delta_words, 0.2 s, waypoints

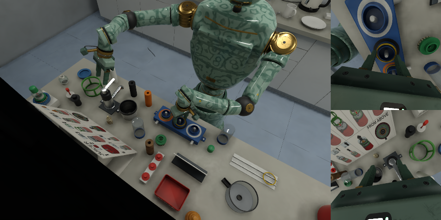R -290 650 627, -28 92 -26, -63 3 78, 60. L 100 827 510, -1 100 3, -90 0 -44, 51. Base. Camera 898, 2 82 57, 100 -3 0

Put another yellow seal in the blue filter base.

R right 0 L near 1 tipaway 0 B500500500
